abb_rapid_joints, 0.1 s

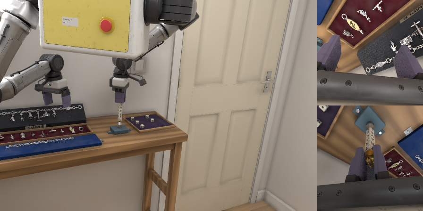R joints 88 1 -132 116 -114 54 -151, 298 10 155, 0 0 -100, -100 -7 0, 15. L joints -31 18 -1 139 22 -103 0, 202 258 133, 2 -11 -99, 28 96 -10, 94. Torso joints 587. Base. Camera -922 -379 567, 93 16 -32, 20 -98 8
T_ROB_R: MoveAbsJ [88.0,1.2,-132.4,115.8,-113.8,53.7,-150.8], vmax, fine, tool0;
T_ROB_R: g_MoveTo 14.9;
T_ROB_L: MoveAbsJ [-30.7,18.4,-0.9,138.9,22.0,-103.1,0.5], vmax, fine, tool0;
T_ROB_L: g_MoveTo 94.0;
Set_torso [587.1];
Set_base [0.0,0.0,0.0];

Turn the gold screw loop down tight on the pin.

T_ROB_R: MoveAbsJ [88.1,1.2,-132.4,115.8,-113.8,53.6,-151.1], vmax, fine, tool0;
T_ROB_R: g_MoveTo 10.9;
Set_base [0.0,0.2,0.0];
